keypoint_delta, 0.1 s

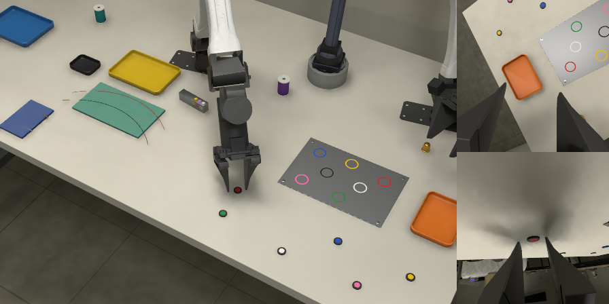R 7 1090 936, 9 77 -63, 99 1 16, 36. L 408 938 913, -28 89 -35, -31 26 91, 75. Camera 1103, -1 72 69, 100 1 0

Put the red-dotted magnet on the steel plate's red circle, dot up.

R500500500504500501496500499 L500500500
